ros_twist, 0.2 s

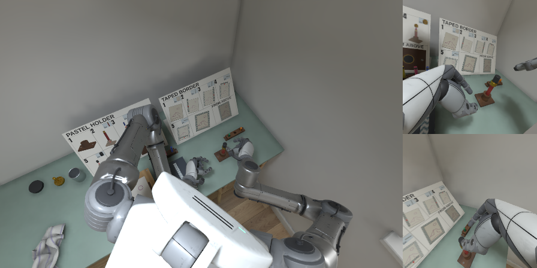R 520 -37 215, 32 59 -74, 87 -48 -1, 21, tips 14 25 134, 16 77 135, 7 47 79, -11 44 70. L 431 53 112, 49 -58 -64, -76 -64 0, 13, tips 15 -30 134, 17 -71 136, 7 -47 80, -11 -43 71. Base. Camera 57 -23 1139, 46 13 -88, 28 -96 0

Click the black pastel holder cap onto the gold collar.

right_twist: {linear: {x: -0.088, y: -0.016, z: 0.074}, angular: {x: 0.00, y: 0.00, z: 0.00}}
right_gripper: {position: 0.021}
right_thumb: {thumb_x: 0.000, thumb_y: 0.000, thumb_z: 0.000}
right_index: {index_x: 0.000, index_y: 0.000, index_z: 0.000}
right_middle: {middle_x: 0.000, middle_y: 0.000, middle_z: 0.000}
right_ring: {ring_x: 0.000, ring_y: 0.000, ring_z: 0.000}
left_twist: {linear: {x: 0.000, y: 0.000, z: 0.000}, angular: {x: 0.00, y: 0.00, z: 0.00}}
left_gripper: {position: 0.013}
left_thumb: {thumb_x: 0.000, thumb_y: 0.000, thumb_z: 0.000}
left_index: {index_x: 0.000, index_y: 0.000, index_z: 0.000}
left_middle: {middle_x: 0.000, middle_y: 0.000, middle_z: 0.000}
left_ring: {ring_x: 0.000, ring_y: 0.000, ring_z: 0.000}
cmd_vel: {linear: {x: 0.000, y: 0.000}, angular: {z: 0.00}}
